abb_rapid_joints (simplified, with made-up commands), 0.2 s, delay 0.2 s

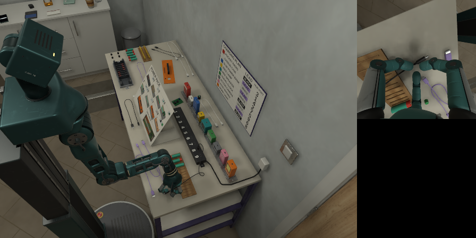R joints -2 -1 94 -32 -77 -130, 380 -52 21, -17 -3 -98, -65 75 9, 16, tips 0 -17 137, 14 8 137, -14 8 137. Torso joints 824. Base. Camera 226 -608 1298, 22 60 -77, 95 -33 1
MoveAbsJ [-1.7,-0.6,93.6,-32.0,-76.9,-129.6], v10, fine, tool0;
g_MoveTo 16.1;
Set_thumb [0.0,-16.6,136.7];
Set_index [13.8,8.0,136.7];
Set_middle [-14.3,8.3,136.8];
Set_torso [823.5];
Set_base [0.0,0.0,0.0];

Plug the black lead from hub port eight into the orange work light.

MoveAbsJ [-1.8,0.0,87.5,-32.9,-72.2,-126.4], v150, fine, tool0;
g_MoveTo 16.2;
Set_thumb [0.0,-16.7,136.7];
Set_index [13.6,8.0,136.6];
Set_middle [-14.5,8.3,136.8];
Set_base [-0.1,0.0,0.0];
